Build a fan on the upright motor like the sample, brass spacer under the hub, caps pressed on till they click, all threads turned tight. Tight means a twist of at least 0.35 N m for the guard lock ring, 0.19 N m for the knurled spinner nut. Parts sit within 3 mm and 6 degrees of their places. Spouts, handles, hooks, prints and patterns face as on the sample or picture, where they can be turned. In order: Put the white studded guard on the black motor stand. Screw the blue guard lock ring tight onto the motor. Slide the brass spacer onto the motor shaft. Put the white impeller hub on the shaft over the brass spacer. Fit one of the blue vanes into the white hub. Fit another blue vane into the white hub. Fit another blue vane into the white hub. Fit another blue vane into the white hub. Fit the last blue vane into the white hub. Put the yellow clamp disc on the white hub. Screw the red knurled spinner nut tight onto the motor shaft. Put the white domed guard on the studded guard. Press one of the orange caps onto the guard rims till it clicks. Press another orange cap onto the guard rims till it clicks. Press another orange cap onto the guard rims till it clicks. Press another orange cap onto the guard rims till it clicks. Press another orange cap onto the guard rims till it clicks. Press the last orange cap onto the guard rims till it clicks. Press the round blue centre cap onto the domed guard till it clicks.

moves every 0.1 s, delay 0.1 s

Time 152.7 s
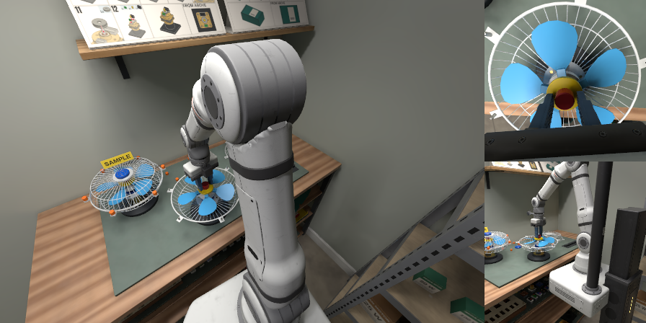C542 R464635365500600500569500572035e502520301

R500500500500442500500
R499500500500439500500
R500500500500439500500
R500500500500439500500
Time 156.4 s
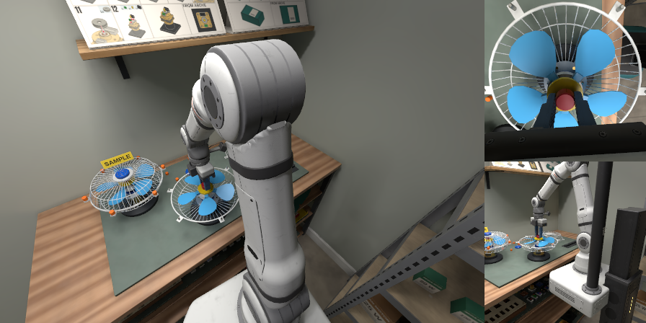C542 R464635365500600500548500412027e502520302

R500500500500560500500
R500500500500560500500
R500500500500561500500
R500500500500561500500
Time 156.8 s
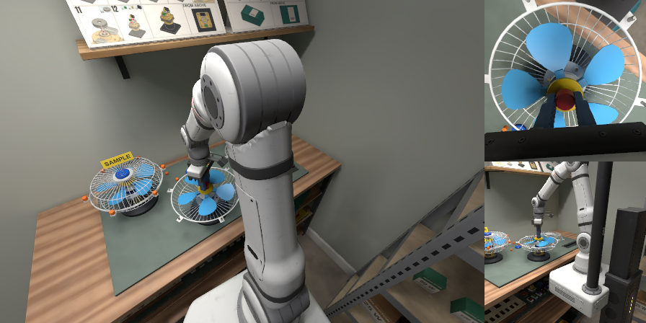C542 R464635365500600500462500408027e502520301

R500500500500561500500
R500500501500561500500
R500500501500560500500
R500500501500560500500
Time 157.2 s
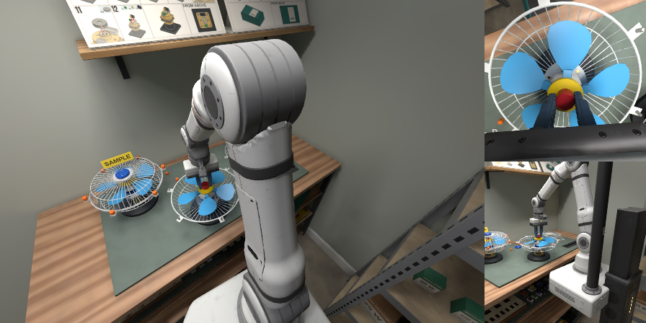C542 R464635365500600500404500473027e502520302

R500500501500561500500
R501500501500561500500
R501500501500561500500
R501500501500561500500
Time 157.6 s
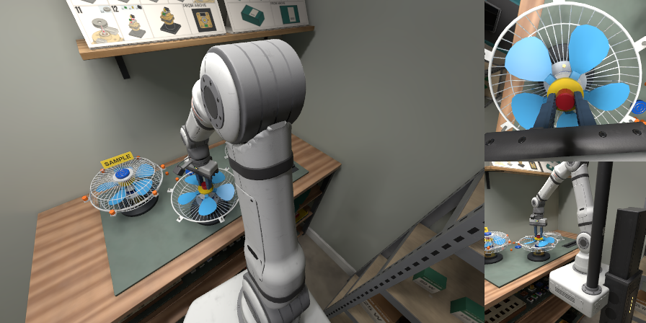C542 R464636365500600500419500558027e502520302

R501500501500561500500
R501500501500560500500
R501500500500560500500
R501500500500561500500
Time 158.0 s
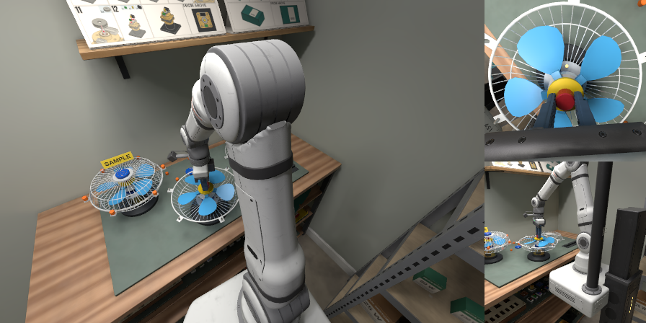C542 R464636365500600500494500600027e502520302

R501500500500561500500
R501500500500557500510
R501500500500536500508
hold
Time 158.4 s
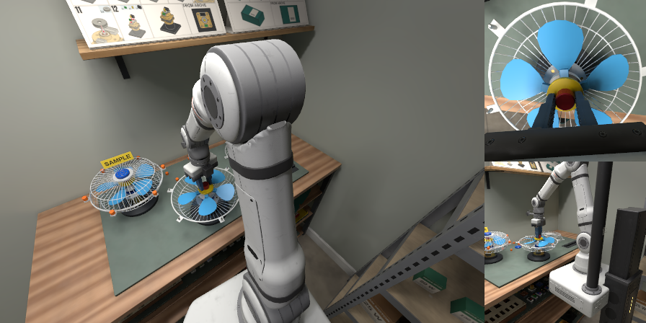C542 R464636365500600500570500571034e502520302

hold
R500499500500496500500
R500499500500475500500
R500500500501453500500
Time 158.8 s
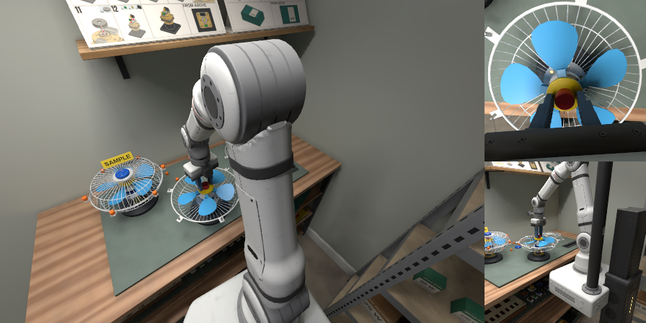C542 R464635365500600500569500572035e502520301

R500500500501442500500
R500500500500440500500
R500500500500439500500
R500500500500439500500
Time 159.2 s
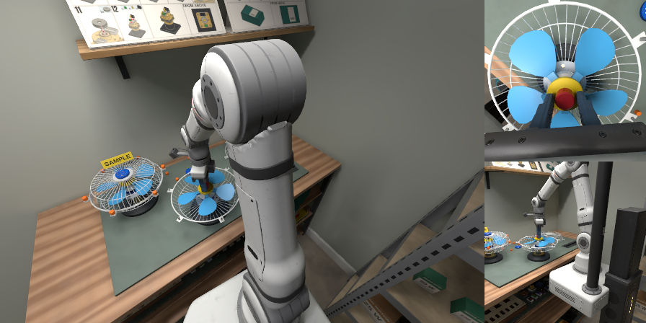C542 R464636365500600500492500600035e502520301

R500500500500439500500
R500500500500439500500
R500500500500440499500
R500499500500440499500
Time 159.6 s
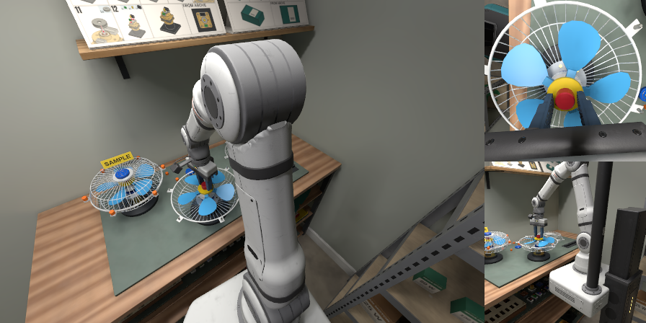C542 R464636365500600500417500555035e502520301

R500499500500439500500
R500500500500439500500
R500500500500439500500
R500500499500439500500
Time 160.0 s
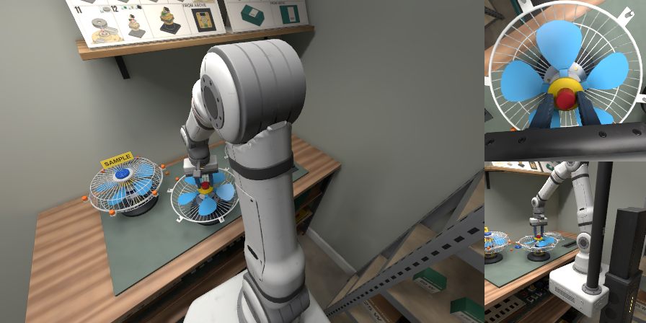C542 R464636365500600500405500469035e502520301

R500500500500440500500
R500500500500440500500
R500500500500439500500
R500500500500439500500
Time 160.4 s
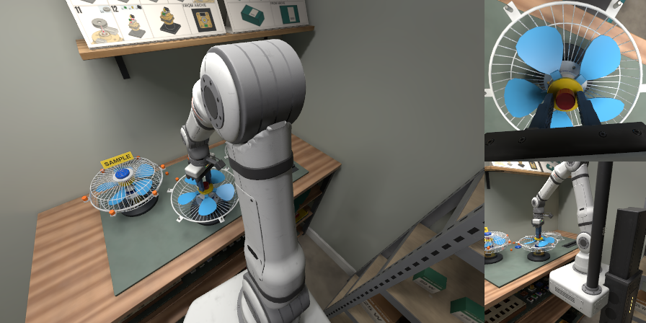C542 R464636365500600500464500407035e502520301

R501500500500440500500
R500500500500440500500
R500500500500439500500
R500499500501439500500
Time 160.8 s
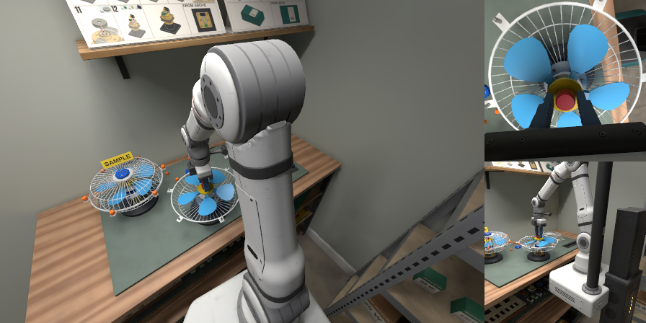C542 R464636365500600500551500414035e502520302

R500499500501439500500
R500500500500439500500
R500500500500440500500
R500500500500444500465
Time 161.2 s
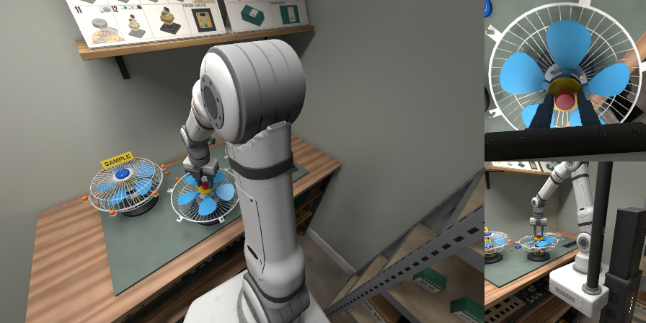C542 R464636365500600500599500486035e502520302

R500500499500464500500
R500500500
R500500500500498500500
hold
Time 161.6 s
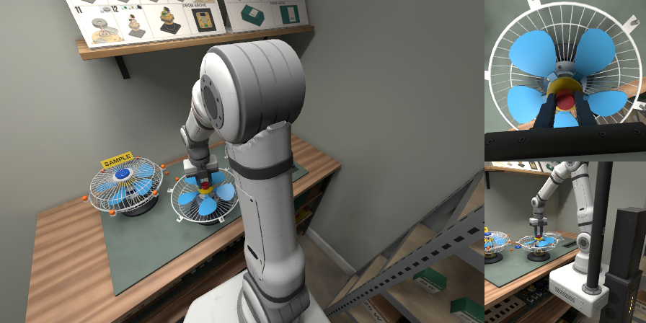C542 R464636365500600500596500529027e502520302

hold
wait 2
R501500500500525500500
R501500500500550500500
R501500500500560500500
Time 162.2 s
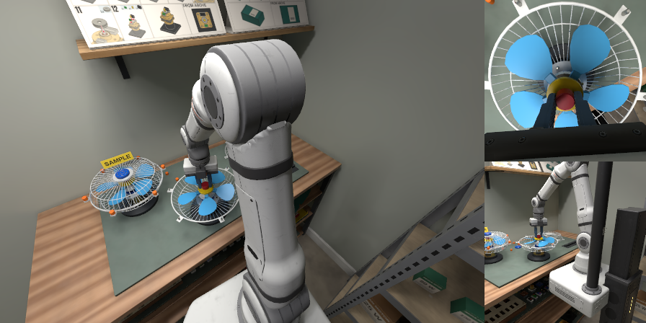C542 R464636365500600500600500505027e502520302

R501500500500560500500
R501500500500561500500
R501500500500561500500
R501500500500561500500
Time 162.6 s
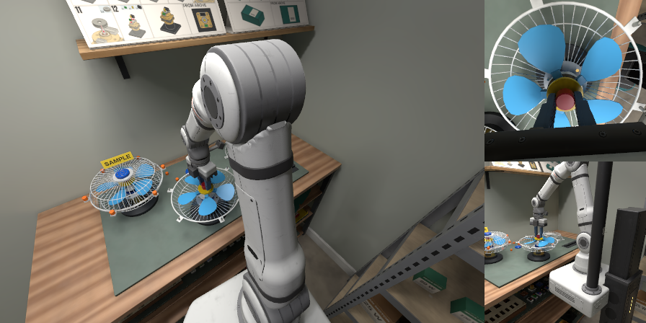C542 R464636365500600500566500425027e502520301

R501500500500560500500
R501500500500560500500
R501500500500561500500
R501500500500561500500
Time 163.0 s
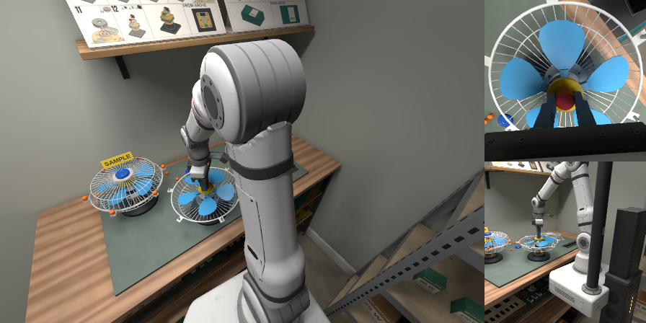C542 R464636365500600500483500401027e502520301

R501500500500561500500
R501500500500561500500
R501500500500560500500
R501500500500560501500
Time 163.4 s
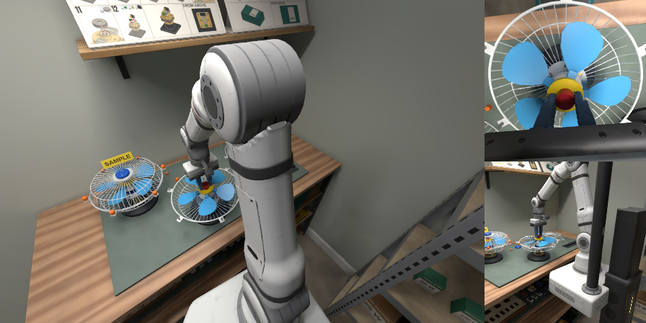C542 R464636365500600500412500452027e502520301

R500500500500561501500
R500500500500561501500
R500500500500561501500
R500500500500560501500
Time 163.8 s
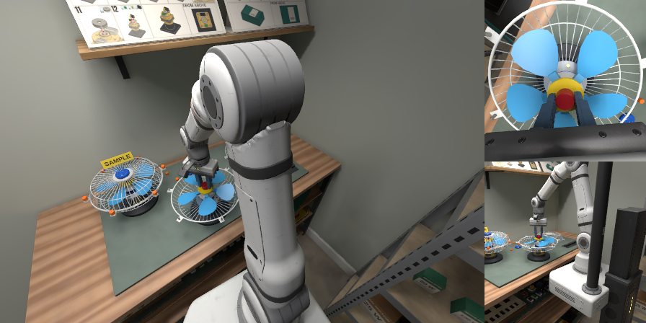C542 R464636365501600500408500539027e502520302

R500500500500560501500
R500500500500561501500
R500500500501561501500
R500500500501561500500
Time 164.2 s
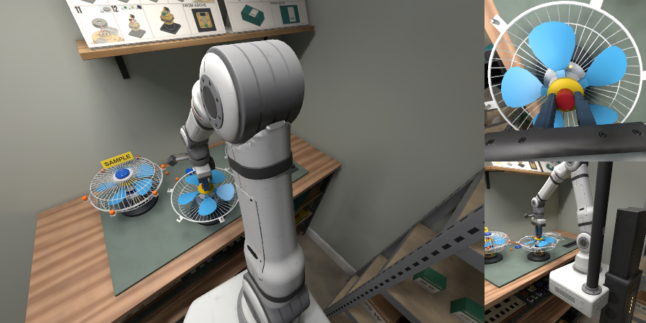C542 R464636365500600500473500596027e502520302

R500500500501561500500
R500500500501560500500
R501500500501556500510
R501500500501536500508
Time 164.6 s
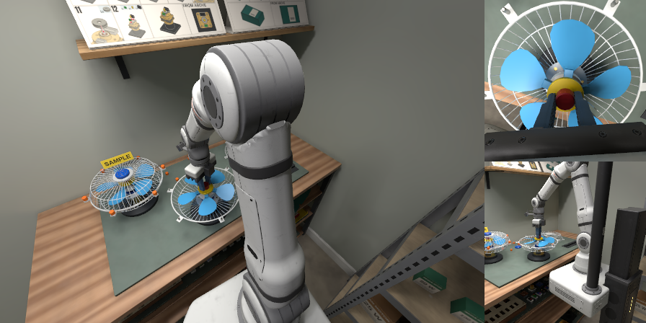C542 R464636365500600500557500582027e502520302

hold
R500499500500502500500
R499500500500496500500
R500500501500475500500
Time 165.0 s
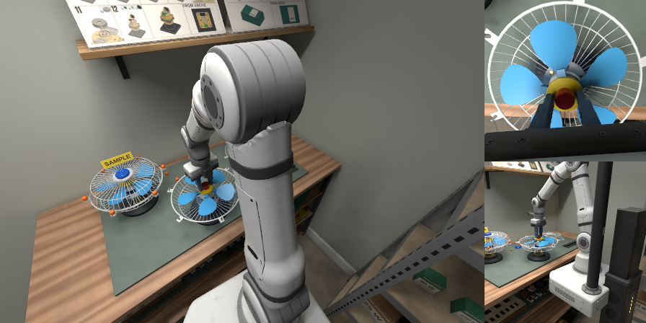C542 R464636365500600500573500568035e502520302

R500500500500452500500
R500500500500442500500
R500500500501440500500
R500499500501439500500
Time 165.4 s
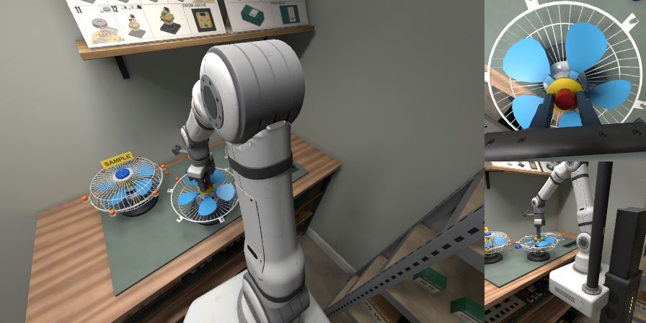C542 R464636365500600500514500599035e502520302

R500499500500439500500
R500500500500439500500
R500500500500440500500
R500500500500440500500
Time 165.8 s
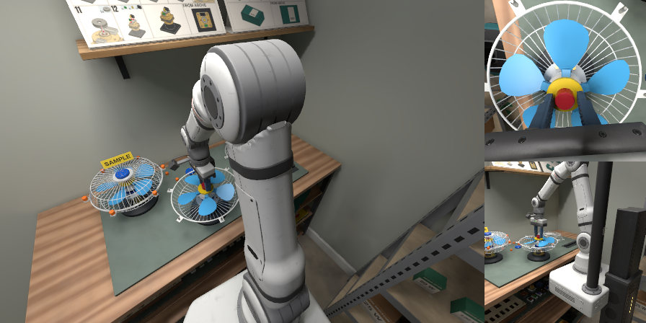C542 R464636365500600500431499572035e502520301

R500500500500439499500
R500500500500439499500
R500500500500439500500
R501500500500440500500
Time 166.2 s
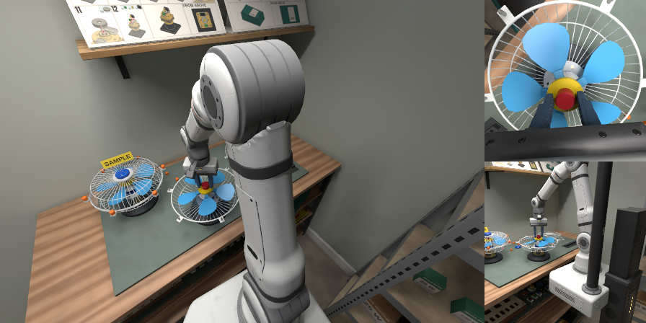C542 R464636365500600500400500491035e502520302

R501500500500440500500
R500499500500439500500
R500499500500439500500
R500500500500439500500
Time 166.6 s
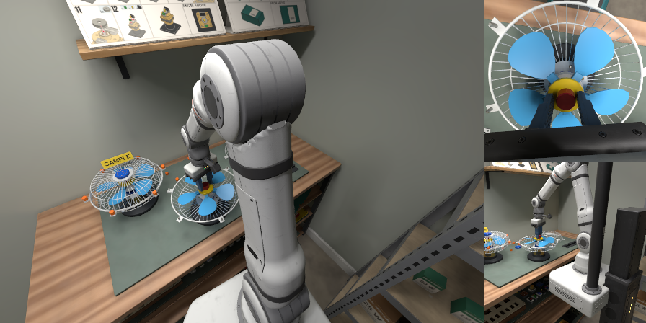C542 R464636365500600500445500417035e502520302

R500500500500440500500
R500500500500440500500
R500500499500439500500
R500500499501439500500
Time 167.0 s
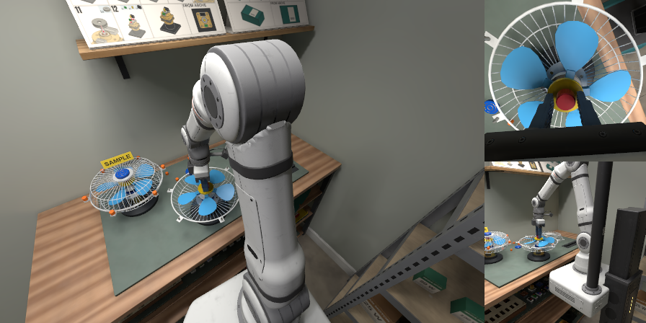C542 R464636365500600500530500405035e502520302

R500500500501439500500
R500500500500439500500
R500500500500440500500
R500500500500440500500
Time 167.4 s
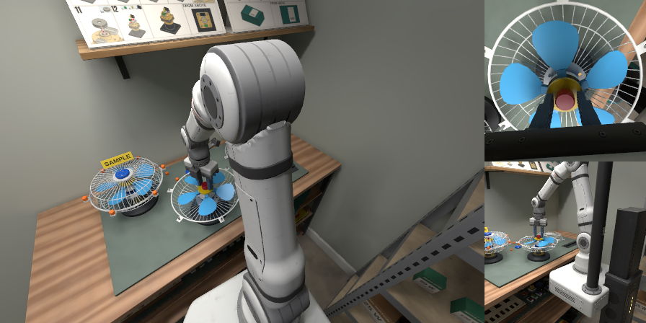C542 R464636365500600500594500465035e502520302

R500499500500443500465
R500499500500464500500
R500500500500487500500
hold
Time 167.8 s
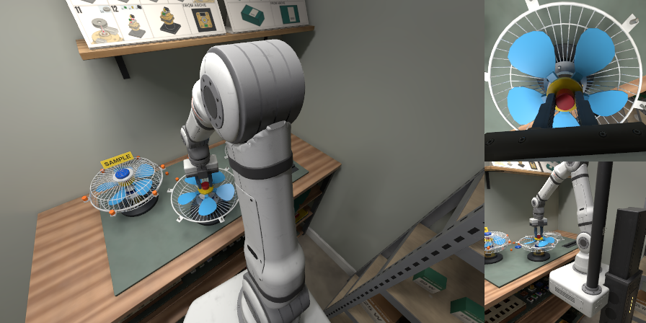C542 R464636365500600500596500528028e502520302

hold
hold
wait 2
R501500500500522500500
R501500500500544500500
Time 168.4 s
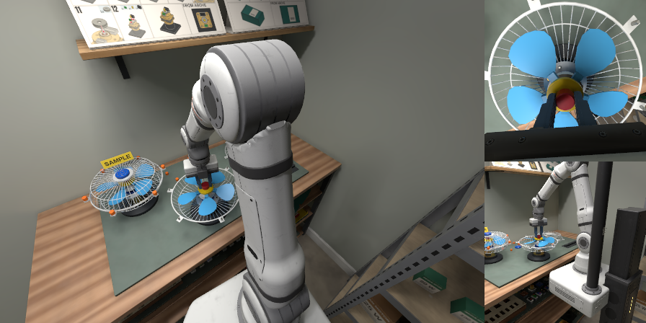C542 R464636365500600500597500525027e502520302

R501500500500553500500
R501500500500553500500
R500500500500554500500
R500500500500554500500
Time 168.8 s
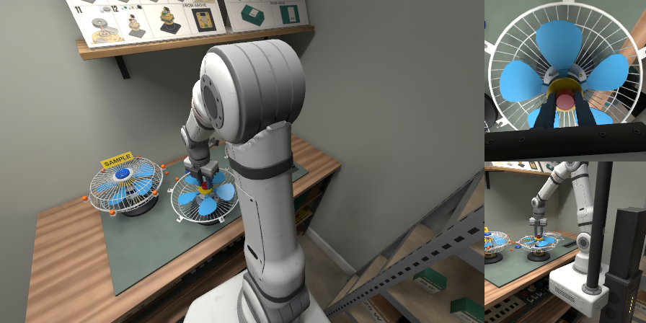C542 R464636365500600500587500451027e502520302

R500500500500554500500
R500500500500553500500
R500500500500553500500
R500500500500554500500
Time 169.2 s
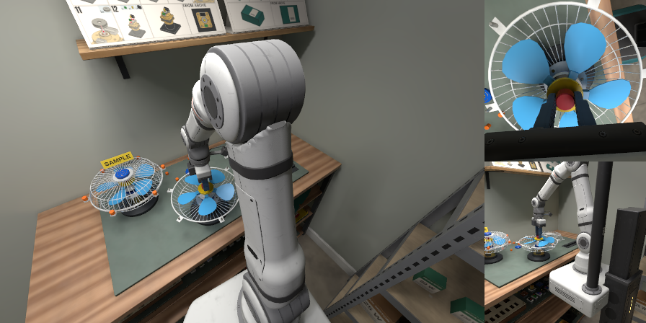C542 R464636365500600500526500403027e502520302

R500500500500554500500
R500500500500554500500
R500500500500553500500
R500500500500553500500
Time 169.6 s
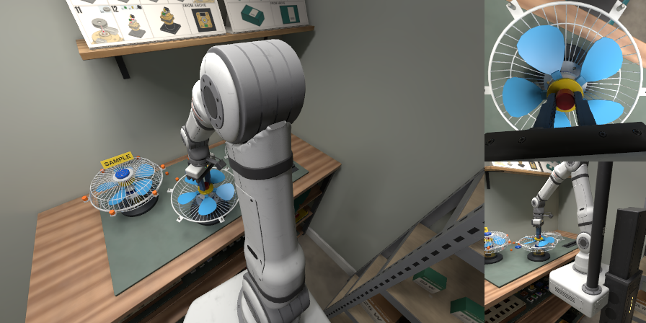C542 R464636365500600500449500414027e502520302

R500500501500554500500
R500500501500554500500
R500500501500554500500
R500500501500554500500
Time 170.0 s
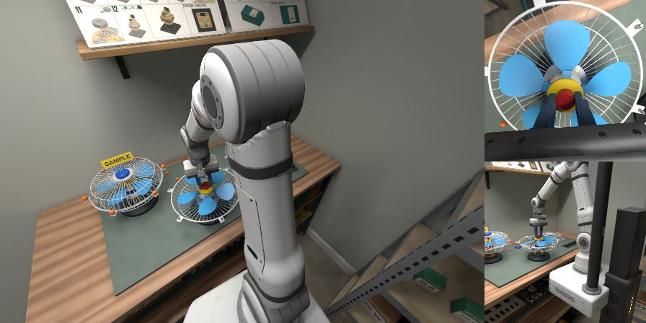C542 R464636365500600500403500476027e502520302

R500500501500553500500
R501500501500553500500
R501500501500554500500
R501500501500553500500
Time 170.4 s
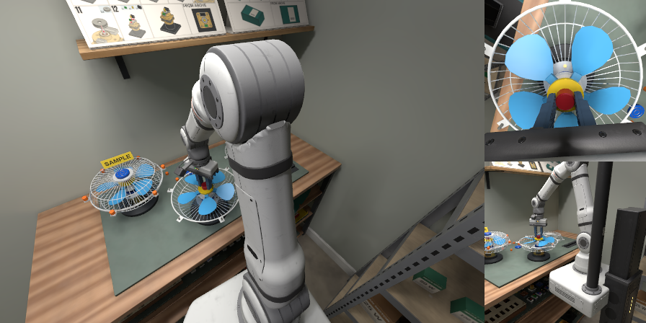C542 R464636365500600500415500552027e502520302

R501500501500545500500
R501500501500537500500
R501500501500534500500
R501500500500534500500
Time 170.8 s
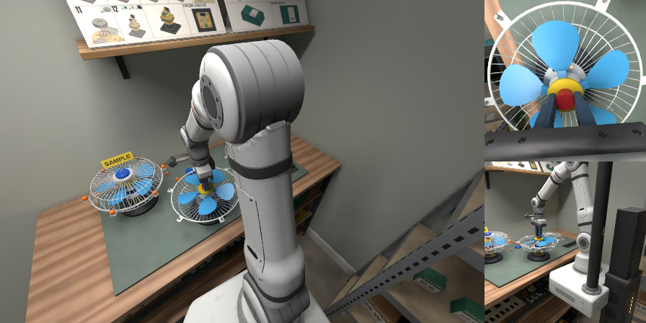C542 R464636365500600500462500592027e502520302

R501500500500534500500
R500500500500497500500
hold
hold
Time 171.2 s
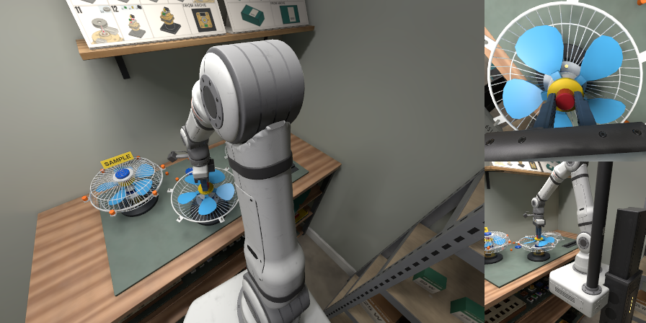C542 R464636365500600500479500598027e501520302

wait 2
R500502500
R500503500500500500500
R500504500500505500500
R500504500500509500500
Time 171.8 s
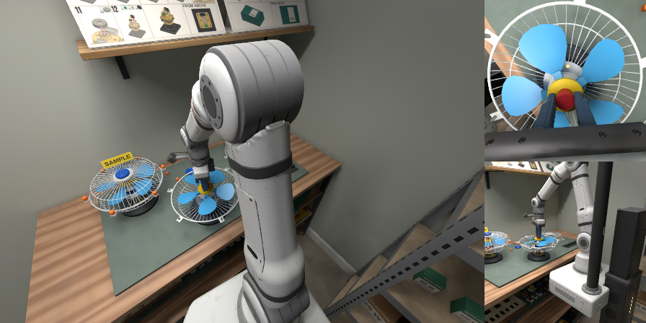C542 R464636365500600500478500598027e501520302

R500504500500508500500
hold
hold
R500502500
R500500500500502500510
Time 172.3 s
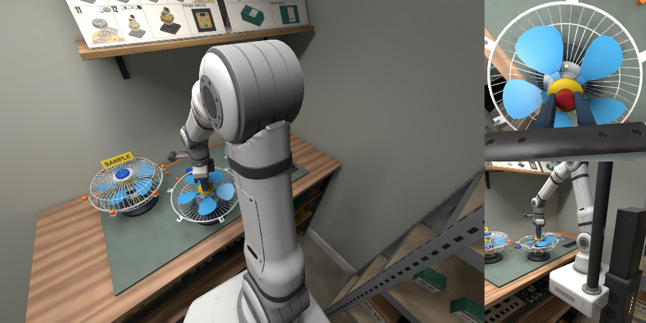C542 R464636365500600500485500599027e501520302

R500500500500502500509
hold
hold
hold
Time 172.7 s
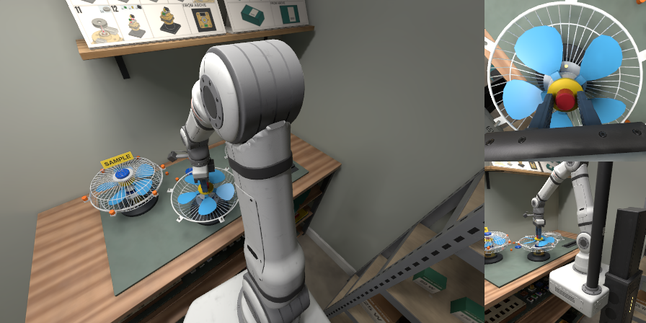C542 R464636365500600500486500599036e501520302

hold
R500492500
R501484502500499500486
R507479515500496499500
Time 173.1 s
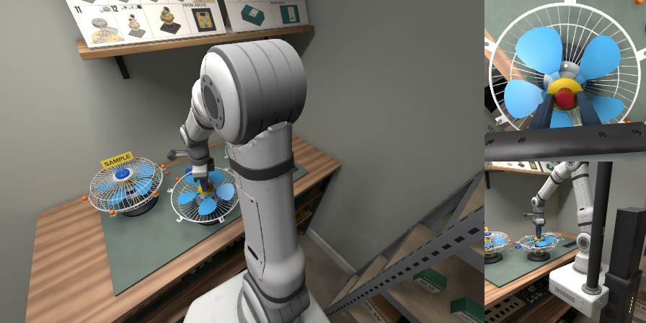C542 R464634365500600500487500599036e502520301

R513480531500492498500
R519488549500487498500
R524496560501484497500
R527500565501483497500
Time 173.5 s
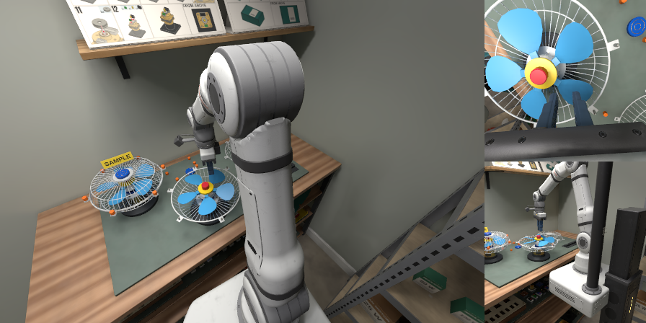C542 R470627381502600500472500596022e503521305

R527500566502482497500
R528501566502482497500
R528504566502482497500
R527509566503482497500
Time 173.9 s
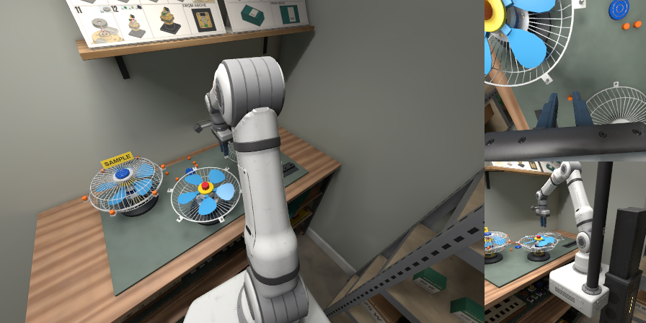C542 R482627409506600503449500586022e502529323

R526513566503482497500
R526516565503483497500
R526519565503483497500
R526520564503483498500
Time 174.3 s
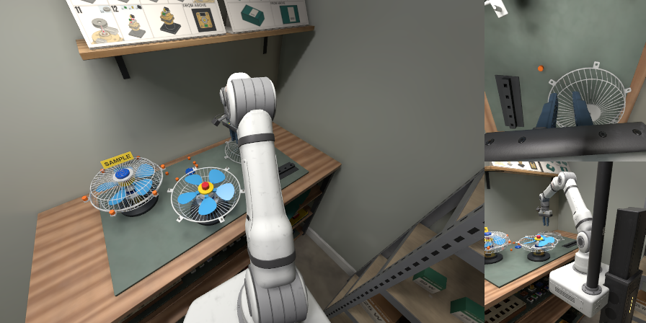C542 R494633437508599508428501570022e504542343

R526520563504483498500
R524521558504484498500
R519522549503487498500
R512522531502492499500
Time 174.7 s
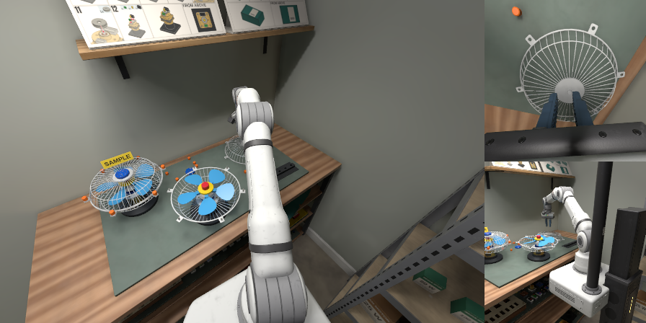C542 R505642462509599513414500551022e507563361

R505520515
R501511505
R500504501
hold
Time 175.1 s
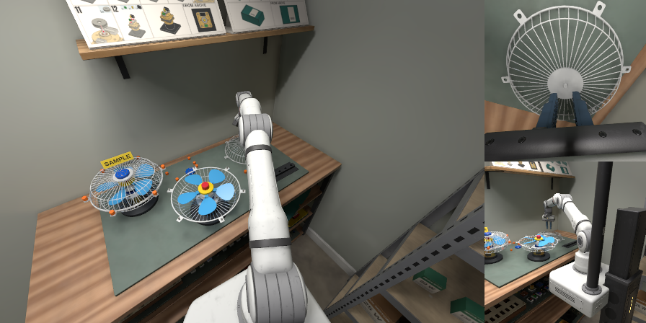C542 R507648468508598515412500547022e509575368

hold
R500507501
R501516503
R502521504
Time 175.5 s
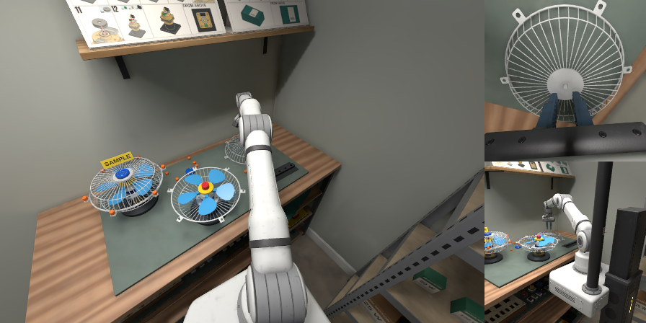C542 R507651468508598515412500547022e509575368

R502520504
R501516503
R500512502
R500506501
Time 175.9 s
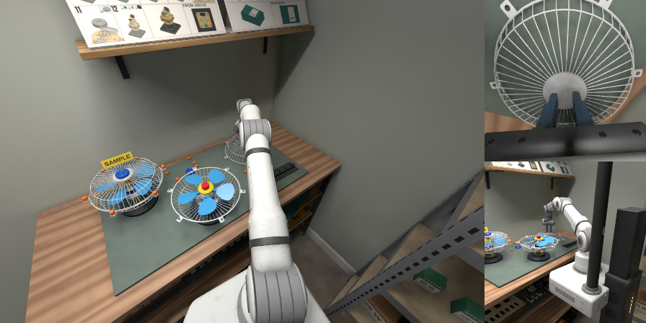C542 R508658470508598515412500547022e509581370

hold
hold
R500500499500500500478
hold
hold
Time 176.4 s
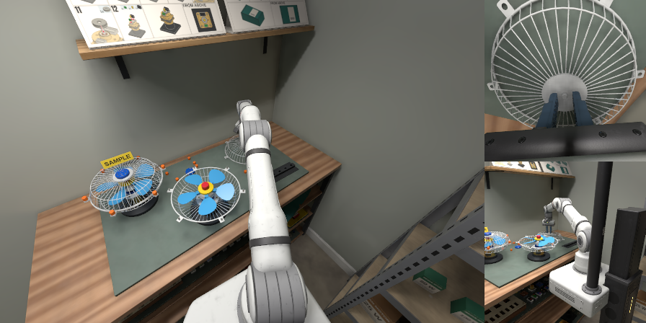C542 R508660470508598515412500547022e509582370

hold
hold
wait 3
R500492500
R500482499
